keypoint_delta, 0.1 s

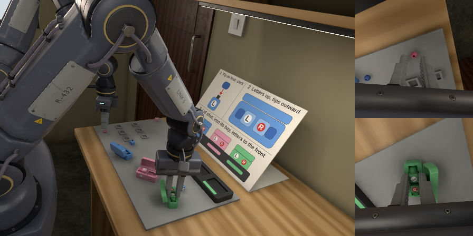R 54 488 559, 0 100 0, -99 0 -15, 15. L -210 485 892, 0 100 -1, -6 1 100, 20. Base. Camera 531, 6 43 90, 99 -13 0

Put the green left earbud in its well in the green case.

R500500500496500499504500501 L500512500 B500500500
